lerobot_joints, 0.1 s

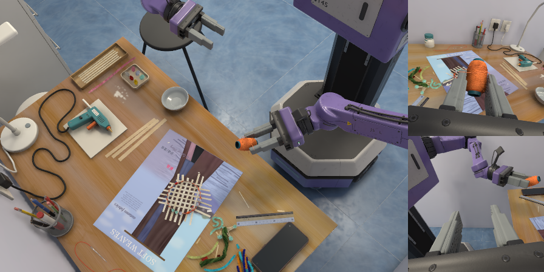R joints 77 81 97 108 139 88 -118, 412 -202 260, -21 96 -21, 98 21 0, 47. L joints 90 54 66 128 -31 57 90, 547 73 182, 88 -44 -20, -45 -89 1, 31. Torso joints 654. Camera 866 398 1103, -24 -41 -88, -73 67 -12
{"right_j1.pos": 77.0, "right_j2.pos": 80.6, "right_j3.pos": 96.8, "right_j4.pos": 107.8, "right_j5.pos": 139.2, "right_j6.pos": 88.2, "right_j7.pos": -117.8, "right_grip.pos": 50, "left_j1.pos": 90.0, "left_j2.pos": 53.8, "left_j3.pos": 66.5, "left_j4.pos": 127.8, "left_j5.pos": -30.7, "left_j6.pos": 56.5, "left_j7.pos": 89.9, "left_grip.pos": 33, "t1.pos": 653.8}

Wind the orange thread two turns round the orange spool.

{"right_j1.pos": 77.0, "right_j2.pos": 80.6, "right_j3.pos": 96.8, "right_j4.pos": 107.8, "right_j5.pos": 139.2, "right_j6.pos": 88.3, "right_j7.pos": -117.8, "right_grip.pos": 50, "left_j1.pos": 88.9, "left_j2.pos": 49.4, "left_j3.pos": 66.5, "left_j4.pos": 124.3, "left_j5.pos": -30.4, "left_j6.pos": 70.5, "left_j7.pos": 86.7, "left_grip.pos": 0, "t1.pos": 653.8}
